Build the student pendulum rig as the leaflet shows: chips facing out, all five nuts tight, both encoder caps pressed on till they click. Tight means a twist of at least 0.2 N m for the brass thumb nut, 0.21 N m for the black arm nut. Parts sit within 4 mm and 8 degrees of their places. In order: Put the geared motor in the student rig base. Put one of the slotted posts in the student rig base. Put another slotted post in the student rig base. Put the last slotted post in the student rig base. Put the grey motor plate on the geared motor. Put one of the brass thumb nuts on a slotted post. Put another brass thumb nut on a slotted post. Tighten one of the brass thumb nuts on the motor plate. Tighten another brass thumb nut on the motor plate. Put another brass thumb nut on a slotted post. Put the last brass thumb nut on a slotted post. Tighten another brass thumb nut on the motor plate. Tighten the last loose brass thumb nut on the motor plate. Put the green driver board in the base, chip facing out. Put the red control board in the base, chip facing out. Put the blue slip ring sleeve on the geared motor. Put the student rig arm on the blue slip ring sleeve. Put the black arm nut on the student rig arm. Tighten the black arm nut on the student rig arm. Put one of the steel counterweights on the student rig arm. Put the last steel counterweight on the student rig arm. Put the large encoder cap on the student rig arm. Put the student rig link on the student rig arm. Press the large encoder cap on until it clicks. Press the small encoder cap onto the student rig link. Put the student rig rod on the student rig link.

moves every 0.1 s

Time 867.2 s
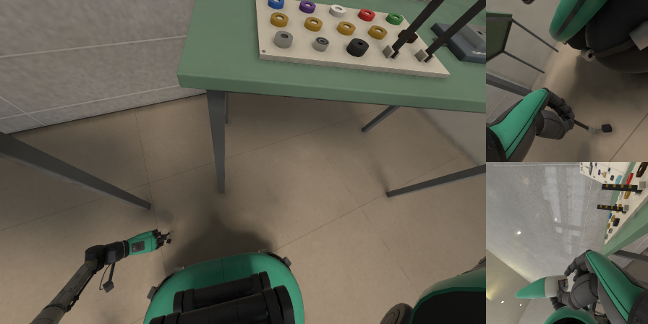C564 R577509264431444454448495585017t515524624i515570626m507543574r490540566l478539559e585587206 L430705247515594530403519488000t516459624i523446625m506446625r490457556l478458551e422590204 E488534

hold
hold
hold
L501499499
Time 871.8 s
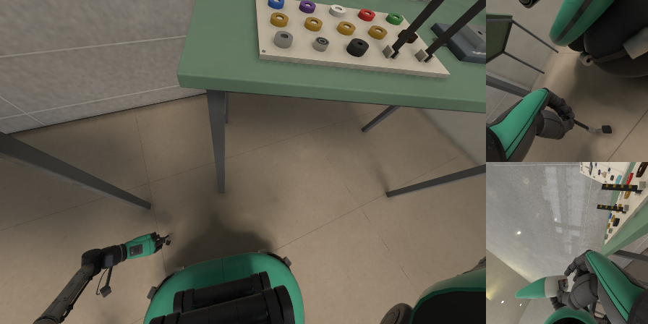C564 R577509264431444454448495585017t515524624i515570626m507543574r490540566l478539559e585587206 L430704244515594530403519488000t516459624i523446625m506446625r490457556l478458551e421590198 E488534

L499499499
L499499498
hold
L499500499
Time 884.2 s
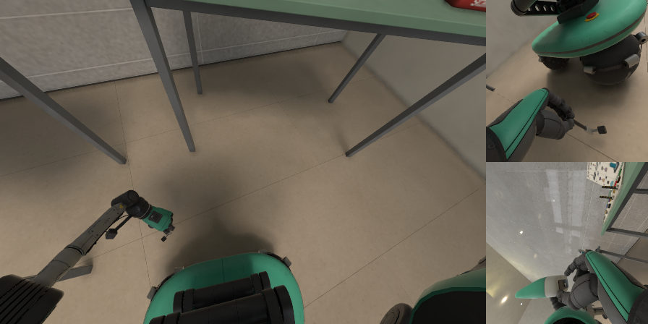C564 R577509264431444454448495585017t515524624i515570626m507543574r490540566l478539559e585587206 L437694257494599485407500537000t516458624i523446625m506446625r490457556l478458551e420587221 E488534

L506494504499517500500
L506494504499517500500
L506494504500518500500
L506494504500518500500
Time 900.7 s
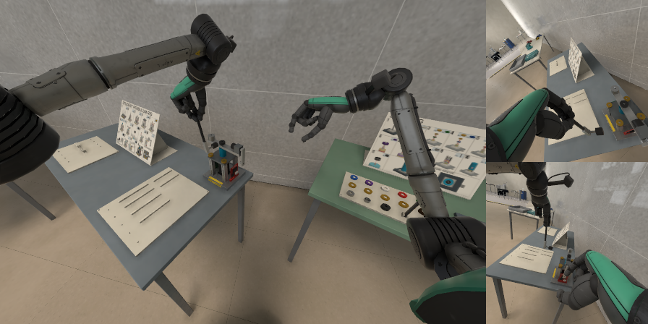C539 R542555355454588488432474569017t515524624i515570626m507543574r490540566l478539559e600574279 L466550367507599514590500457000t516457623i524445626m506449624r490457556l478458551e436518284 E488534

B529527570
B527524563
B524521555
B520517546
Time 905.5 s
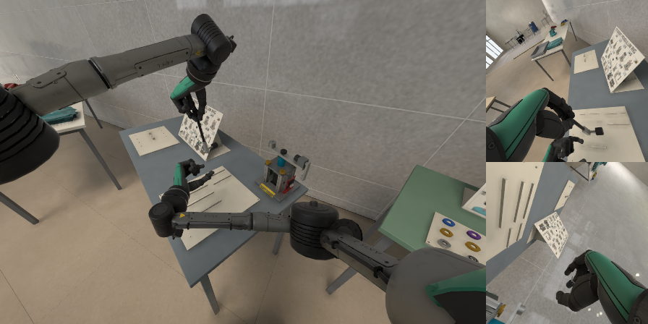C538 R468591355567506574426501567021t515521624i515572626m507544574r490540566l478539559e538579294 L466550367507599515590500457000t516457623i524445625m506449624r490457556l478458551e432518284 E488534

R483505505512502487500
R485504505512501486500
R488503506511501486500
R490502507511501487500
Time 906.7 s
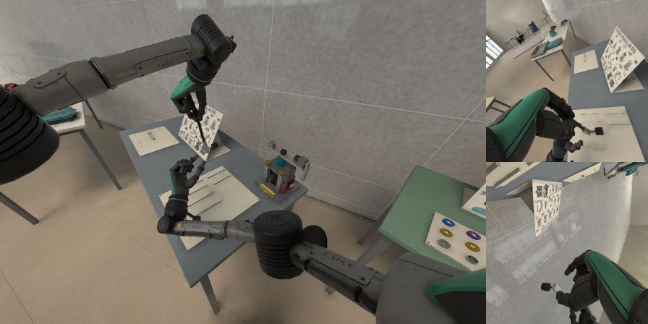C538 R461588363558442558432506573021t515521624i515572626m507544574r490540566l478539559e519577286 L466550367507599515590500457000t516457623i524445625m506449624r490457556l478458551e432518284 E488534

R502498502
hold
hold
hold
R503496501t500503499i500497499
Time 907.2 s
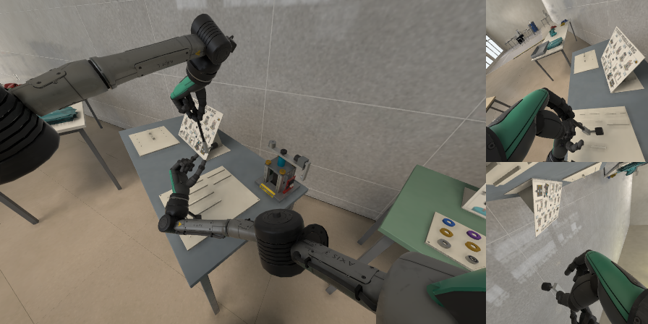C538 R462588363558442558432506573021t515521624i515572626m507544574r490540566l478539559e519577287 L466550367507599515590500457000t516457623i524445625m506449624r490457556l478458551e432518284 E488534

R505493503t500509498i500491498m500500498r500500499l501500499
R507490506t500503500i500497500m499500500r500500501l501500500
R509488507500501500500t501508499i501492499m500500498r500500499l500500499
R509487507t500497501i500503501m500500501r500500501l500500501
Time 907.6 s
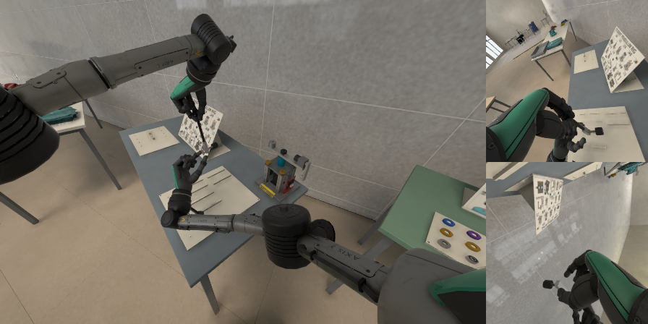C538 R465584366558443558432506573012t515527624i516566625m506543573r490540566l479539559e524576290 L466550367507599515590500457000t516457623i524445625m506449624r490457556l478458551e432518284 E488534

R508488507
R506490505i499505501
R504492504
R503496502
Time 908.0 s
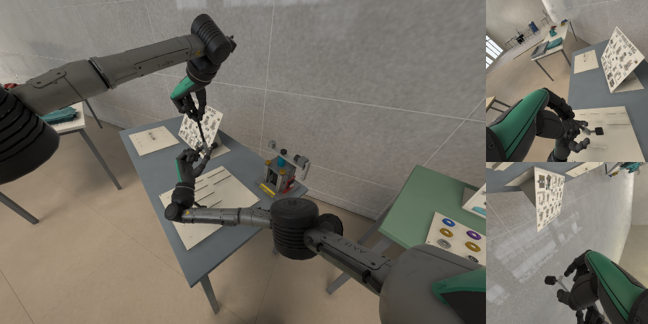C538 R467580368558443558433506574016t515524624i515569626m507543574r490540566l479539560e528575293 L466550367507599515590500457000t516457623i524445625m506449624r490457556l478458551e432518284 E488534

hold
hold
hold
R499500500t500505500i500494500
R499499500
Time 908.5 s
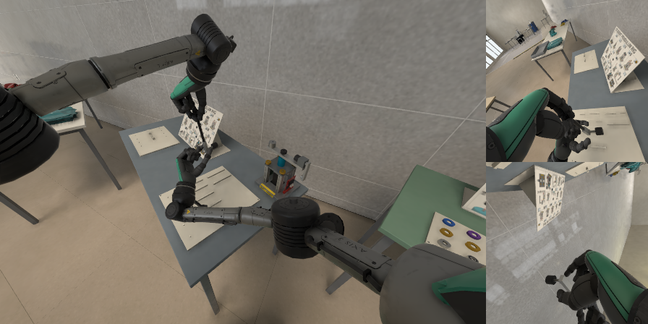C538 R468580368558442558433506574015t515525624i515568626m507543574r490540566l479539560e528575293 L466550367507599515590500457000t516457623i524445625m506449624r490457556l478458551e432518284 E488534

Rt500505500i500493500
R500499500t500504500i501493500
Rt500504500i501494500
Rt500504500i501493500
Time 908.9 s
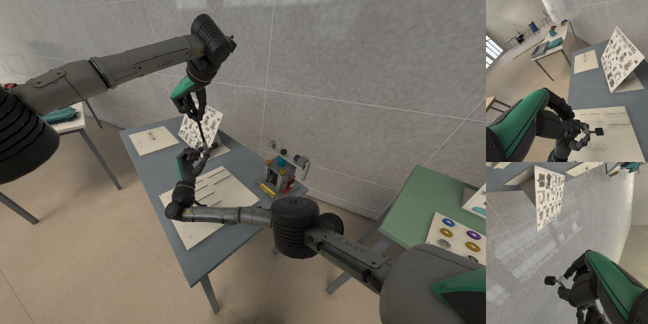C538 R467579368558442558433506574005t515531624i516559626m507543574r490540566l479539560e528575293 L466550367507599515590500457000t516457623i524445625m506449624r490457556l478458551e432518284 E488534

Rt499504500
Rt500508497i501490496m500500499r500500499l500500499
Rt501518494i503482492m500500497r500500497l500500497
Rt503526489i505475487
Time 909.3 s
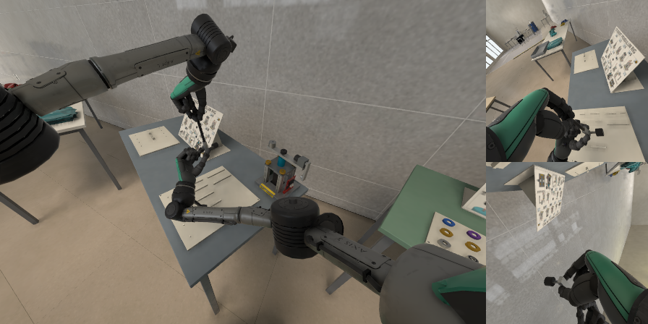C538 R467579368558442558433506574002t515532624i516556626m507544573r490540565l479539559e528575293 L466550367507599515590500457000t516457623i524445625m506449624r490457556l478458551e432518284 E488534

Rt503525490m500500497r500500497l501500497
Rt503526490m500500497r500500497l501501498
Rt503525490m500500497r500500497l501501498
Rm500500497r500500497l500500498
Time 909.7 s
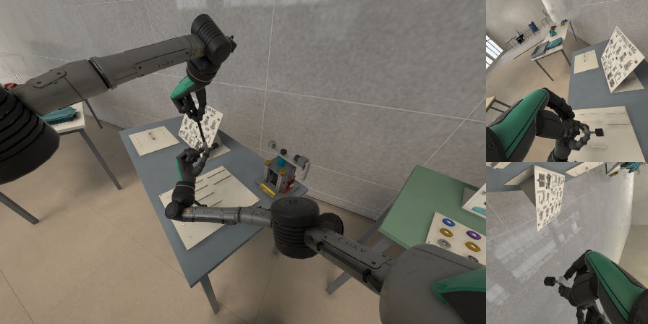C538 R467579368558442558433506574002t515533624i516556625m507544568r490540560l479540555e528575293 L466550367507599515590500457000t516457623i524445625m506449624r490457556l478458551e432518284 E488534

Lt500496499r499501500
Rm500500497r500501497l500500498 Lt500501500i499500499m501497500r499501502l500500501
Lt499510501i500493500m501490501r500503504l501501503
Rm500500497l500501498 Lt499516501i500488500m501485501r500501506l501502504
Rm500500497r499501498 Li500490500m500486502r500501504l501502506
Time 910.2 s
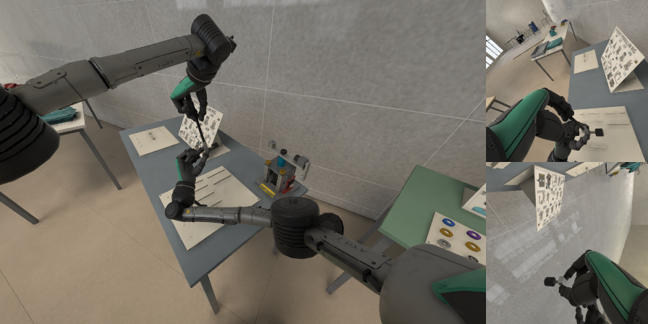C538 R467579368558442558433506574002t514533624i516556625m507544565r490541558l479540552e528575293 L466550367507599515590500457011t515465624i525437626m506440624r490459560l479459554e432518284 E488534

Li499493499m500489501
Lt500503500i498497499m500492501r500500502l500501504
Rt506525490m500501499r500502499l500501499 Li498500499r500500502l500500502
Lm501496501r500500502l500500501
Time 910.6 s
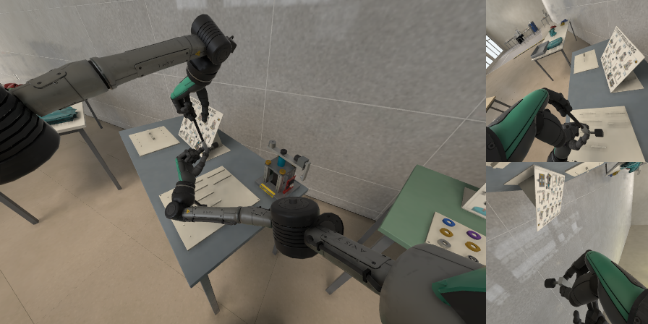C538 R467579368558442558433506574002t513533624i516556625m507545563r490542556l478542551e528575293 L466550367507599515590500457028t515473624i524428625m505431625r490459564l479461559e432519284 E488534

Li498503500r500500502
L500498500i498504500m501497502
L500494500i498505500m502498502
L500489499i499506499
L500481499i499506499r500501501
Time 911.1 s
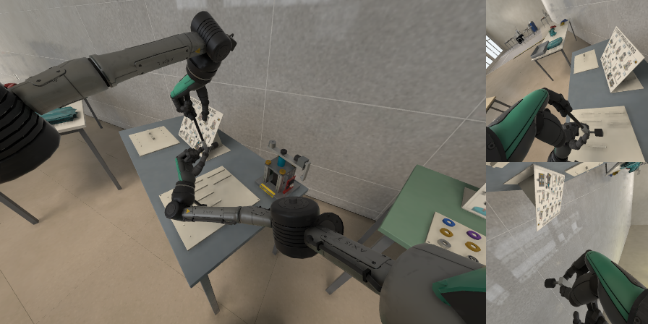C538 R467579368558442557433506574002t513533624i516556625m507545562r490543556l478542551e528575293 L467549367507599514590500457027t515473624i524430626m506432626r490459566l479461559e433518284 E488534

L500474500i498506499
L500474499i498505499m502499500
L500479499i500501500m500502499
L500488500i501498500m499503499
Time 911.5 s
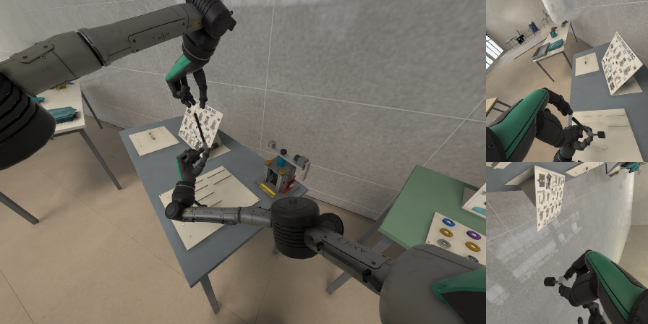C538 R467579368558442558433506574002t515533624i516556625m507545562r490543556l478542551e528575293 L466539367507599515590500457025t515473624i522436625m508430626r490460567l479461559e435513283 E488534

hold
L500500500i501498500
hold
L499500499
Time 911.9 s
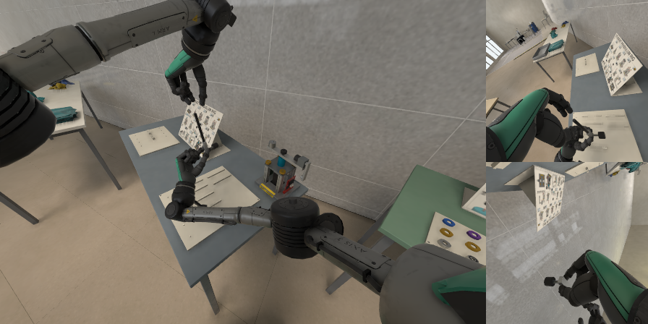C538 R467579368558442558433506574002t515533624i516556625m507545562r490543556l478542551e528575293 L466538367507599515590500457025t515473624i524433625m507432626r490460567l479461559e436512283 E488534

R501499499501498501500 L494500498501499498500
R501500498502496502500 L487500497501498496500
R500500498504494504500 L482500496501496494500
R499500499505492505500 L480500496502495492500e476497493
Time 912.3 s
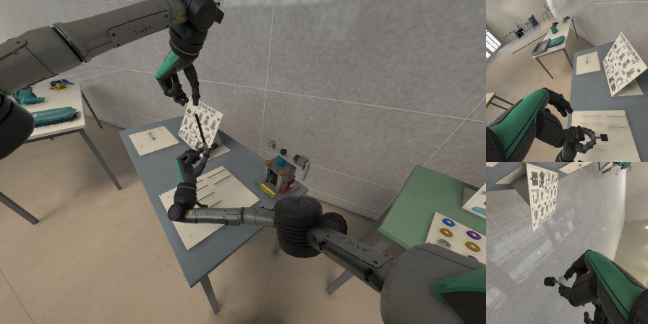C538 R467579368557443559428500569002t515533624i516556625m507545562r490543556l478542551e530575294 L461538366513598517592495461025t515473624i524433625m507432626r490460567l479461559e430513282 E488534

R499499499507490507500 L479500495503494490500
R499499498507489508500 L478499494503492488500
R499499498507488509500 L478500494502491487500
R499500499507487509500 L479501496502491487500
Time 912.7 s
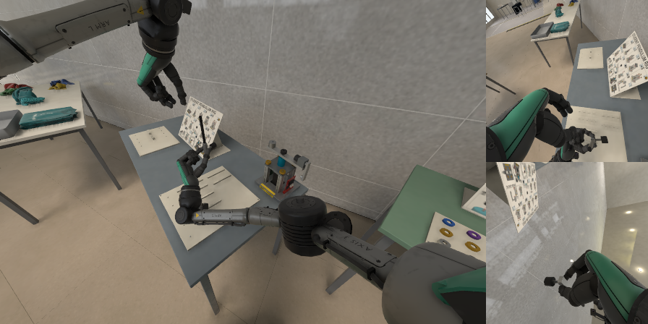C538 R467579367553443563418484555002t515533624i516556625m507545562r490543556l478542551e533576295 L452538364527593523594480471025t515473624i524433625m507432626r490460567l479461559e419514279 E488534

R499499499507487509500 L481501496502491487500
R499499498507488510500t505525490i504476489 L483501496501491487500
R499499498506488510500 L484501495501490487500
R499500498505488510500 L484502496501490488500
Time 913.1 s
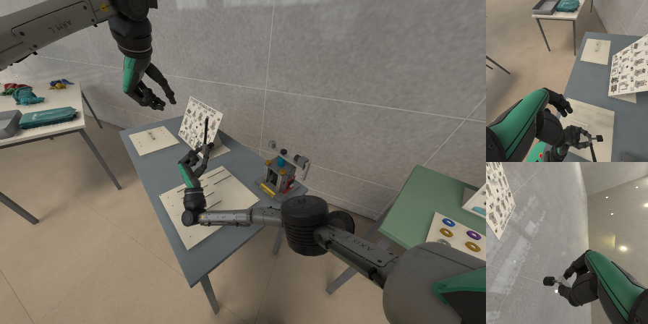C538 R466579367549445568413468537002t516533624i518556626m507545562r490543556l478542551e534576295 L446538363540586531592463484025t515473624i524433625m507432626r490460567l479461559e410517275 E488534

R500500499505488510500 L485502496500490488500
R499499498505488511500 L487502497500490487500
R499499498505488511500 L487502497500489487500
R499499498504488511500 L488502496500489488500
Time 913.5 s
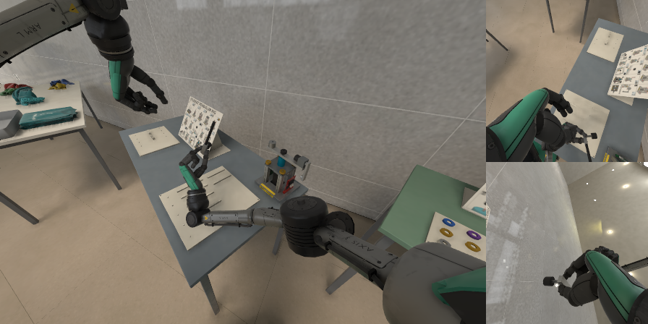C538 R465580366545448572414452519002t516534624i518556626m507545562r490543556l478542551e534577295 L440539362550578538585447498025t515473624i524433625m507432626r490460567l479461559e404521273 E488534

R499499499503488511500 L488502496499489488500
R499499498503488511500 L489502497499489488500
R499500498503488511500 L490503497498488488500
R499499498502488511500 L491503497498488488500
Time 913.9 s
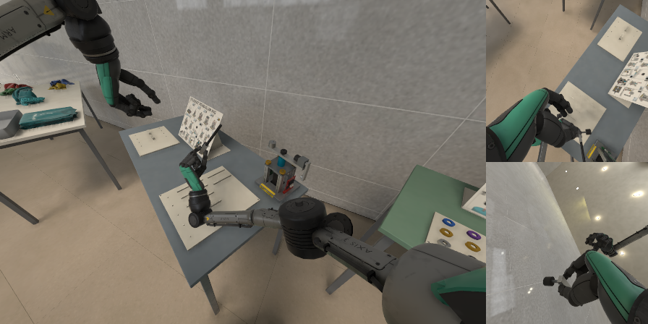C538 R465580366539452578421439502002t517534624i518556626m507545562r490543556l478542551e533577294 L436540361556569546573433513025t515473624i524433625m507432626r490460567l479461559e400524270 E488534

R500499499502488511500 L491503497498488488500
R500499498502488512500e498507495 L491502497498488488500
R499499498501489512500 L493503497497488488500
R499500498500489511500 L493503498497488488500
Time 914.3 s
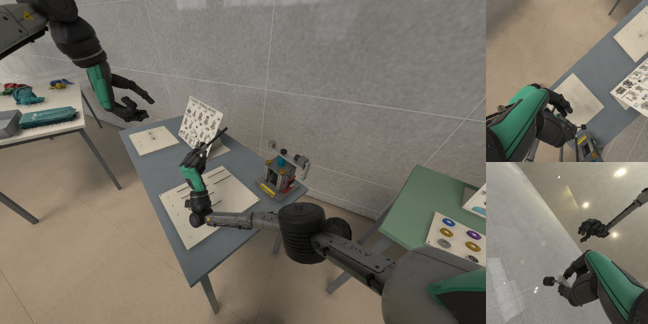C538 R464580366533457584434426488002t517534624i518556626m507545562r490543556l478542551e532579293 L433541360558561554556422527025t515473624i524433625m507432626r490460567l479461559e397527268 E488534

R499499499500489511500 L493503498497488489500
R500500499500489511500 L494504497496488489500
R500499498499489512500 L495503497496488488500
R500499498499489512500 L495503498496487488500
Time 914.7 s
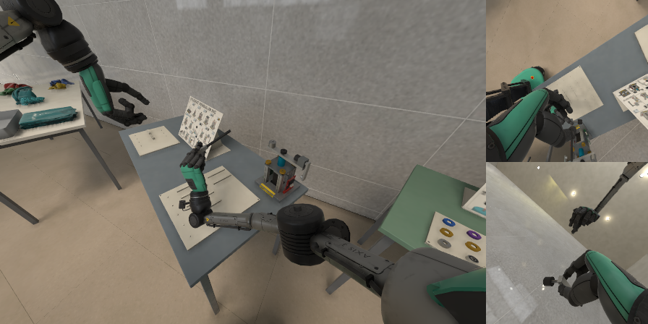C538 R464580365525463589450416479002t517534624i518556626m507545562r490543556l478542551e532579292 L430542359557554562536416540025t515473624i524433625m507432626r490460567l479461559e395529266 E488534

R500500499499489511500 L495504498496487489500
R500500499498489511500 L496503498495488489500
R500500498497490511500t505525490i503475488 L497504498494488489500
R500500498497490511500 L497503499494487489500
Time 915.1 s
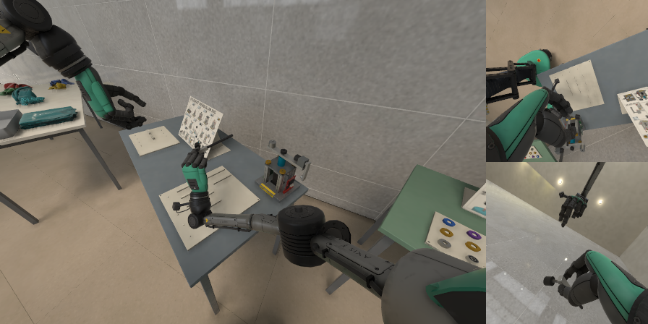C538 R463580365516470594468408476002t518533624i516556626m507545562r490543556l478542551e532580292 L428544359553550568514415551025t515473624i524433625m507432626r490460567l479461559e393532265 E488534

R499500499497490511500 L497503499495487489500
R499499499497490511500 L498504498494488489500
R499499499497490511500t500524490i505476489 L498504498494488489500
R500500499496490510500 L498504499494487489500
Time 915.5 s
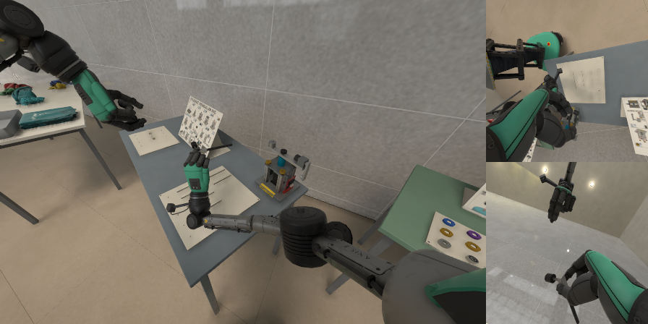C538 R462581365506476597487404477001t521534624i516556626m507545562r490543556l478542551e533580291 L427545359548548574490420559025t515473624i524433625m507432626r490460567l479461559e392534264 E488534

R500500498496490510500 L498504499493487489500
R500500499496491510500t498524491 L499504499493488489500
R500500500496492509500 L500503499494489490500
R499500499496493507500 L500503499495491492500
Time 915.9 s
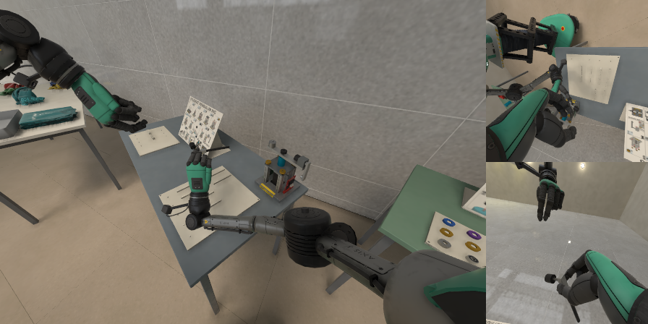C538 R462581365496482598503402483001t520534624i516556626m507545562r490543556l478542551e535581292 L426547358542549577468429562025t515473624i524433625m507432626r490460567l479461559e391536263 E488534

R500500499497495505500 L499502500496494494500
R500500499498497504500 L499501500497496496500
Rt498524490i505474488
R500499500500499501500 L501500499499499500500
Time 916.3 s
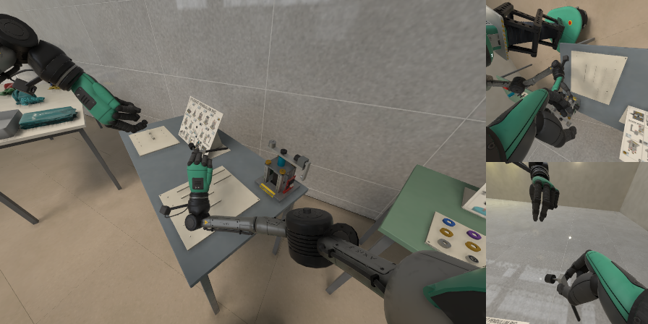C538 R462581364493485599508401485001t519534624i516557626m507545562r490543556l478542551e536582292 L426548359540549577461433563025t515473624i524433625m507432626r490460567l479461559e391537262 E488534

hold
R500499500500500500500 L500500500500500500500
Rt498523490
hold
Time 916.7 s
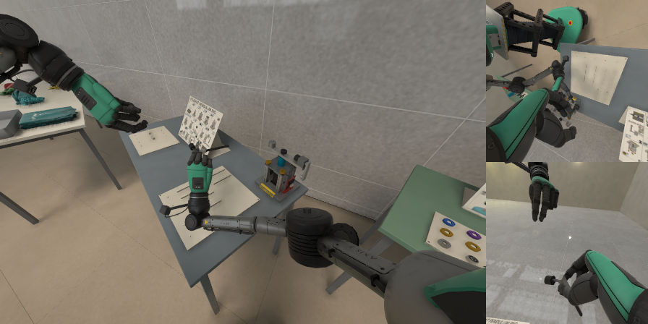C538 R462581364493485599508401486001t517534624i516557626m507545562r490543556l478542551e536582292 L426548359540550577461433563025t515473624i524433625m507432626r490460567l479461559e391537262 E488534

R500500499499498502500 L500500499499497498500
R500500499497495505500 L501501499497494495500
R500500499495493508500 L500503499494492493500
R500500499494491510500 L500504500492490491500
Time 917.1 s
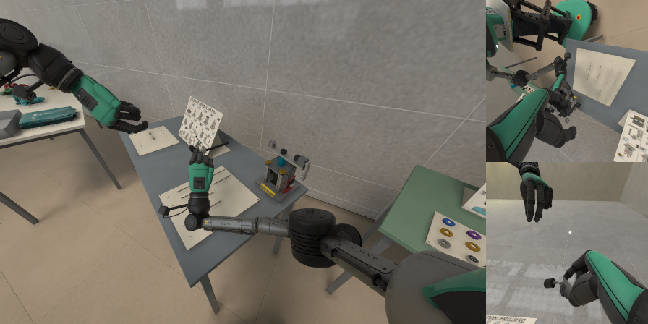C538 R461581364486489598518402492001t513534623i516557626m507545562r490543556l478542551e538582292 L426549358536552577450441563025t515473624i524433625m507432626r490460567l479461559e390538262 E488534

R499501499493490511500t504523491 L501504500492488489500
R500501500492490511500 L501504500492487489500
R500501499492490510500 L501504500491488489500
R500501499492491510500 L501505500491489489500
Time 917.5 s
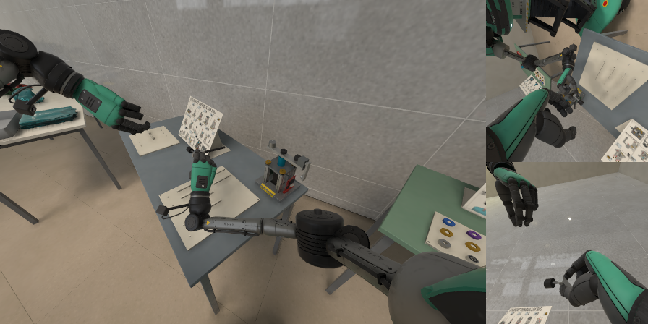C538 R461583364473497596533406507001t514534624i516557626m507545562r490543556l478542551e542583292 L426551358531556577431458559025t515473624i524433625m507432626r490460567l479461559e390540261 E488534

R499501499492491510500 L501505500491489490500
R499500499491491510500 L501505501491488490500
R500501499491491509500 L501504501491488489500
R499501499491491509500 L502505500490489489500
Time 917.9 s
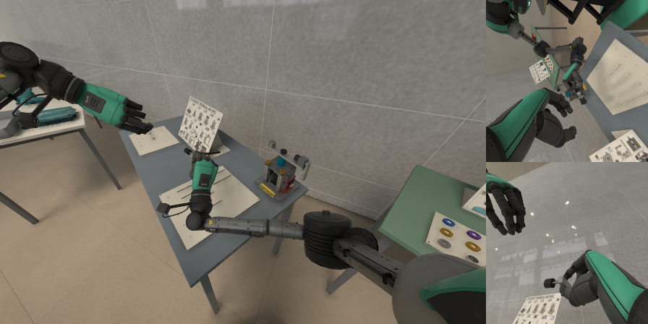C538 R460583363460505592544413524001t514534624i516557626m507545562r490543556l478542551e547584292 L426553359527562574416478550025t515473624i524433625m507432626r490460567l479461559e389542260 E488534

R500501500491491509500t505523491 L502505500490489489500
R499501500491491509500 L502505501490489490500
R500501500490492509500 L501505501490489490500
R499501499490492508500 L502506501490490489500
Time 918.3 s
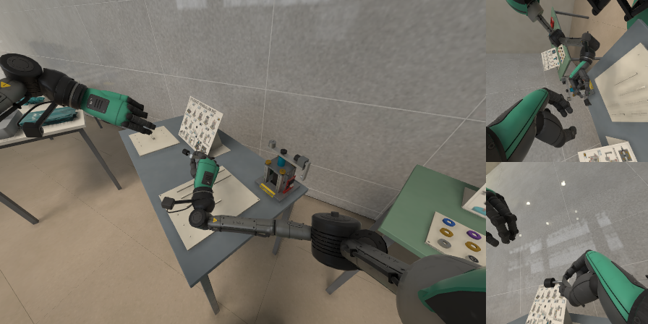C538 R459584363448512584550424542002t515534624i516556626m507545562r490543556l478542551e551585292 L427556359525569568407498537025t515473624i524433625m507432626r490460567l479461559e389544260 E488534

R499502499490492508500 L502506501490490489500
R499502500490492508500 L502506501490490489500
R499502500489492508500 L502506501490489489500
R499501500489493507500 L502506501490489489500
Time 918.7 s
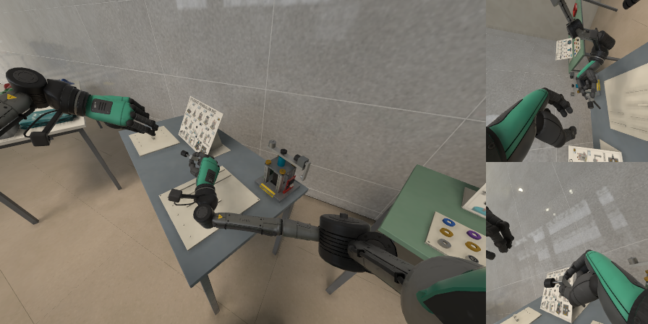C538 R458585363437517575553438558002t515534624i516556626m507545562r490543556l478542551e555586291 L428559359527575561404518521025t515473624i524433625m507432626r490460567l479461559e389547259 E488534

R499502499489493507500 L502506500490490489500
R500502500490493507500e510497501 L502507501490491489500
R499502500489493507500 L502506501489491489500
R499502500489493507500 L502507501489490489500
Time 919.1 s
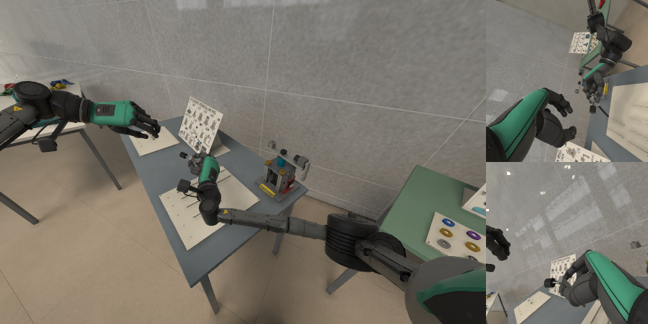C538 R457587363428522565552454572002t515534624i516556626m507545562r490543556l478542551e559585291 L429562359531579553406535503025t515473624i524433625m507432626r490460567l479461559e388550258 E488534

R499502499489492507500 L502508501490490489500
R499502500489493506500 L502507501490491489500
R499502500488493506500 L502507502489491489500
R498502500488493506500 L502507502489491488500
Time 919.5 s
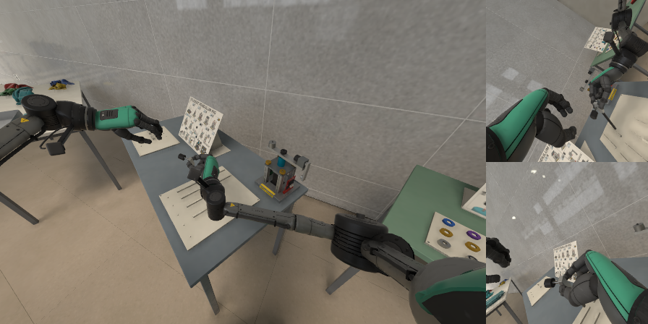C538 R456588362419524553547472584002t515534624i516556626m507545562r490543556l478542551e563585291 L430566360538581545414549484025t515473624i524433625m507432626r490460567l479461559e388552256 E488534

R499502500489493505500e506504496 L502508501490491488500
R499502500489493505500t505524491 L502508501490491489500
R499502499488493505500 L502508501490492489500
R499501500488494505500 L502508501490492488500
